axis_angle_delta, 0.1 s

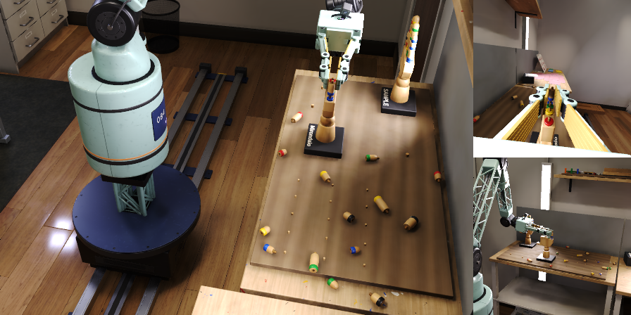R 682 -204 228, 0 -99 -15, -100 0 0, 15. Base. Camera 690 -1370 917, -16 75 -64, 98 21 0

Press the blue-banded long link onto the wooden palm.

position: 0.0 0.0 -0.5; rotation: -0.63 0.50 -0.60 0.1; gripper: 0.0
base: 0.0 0.0 0.0
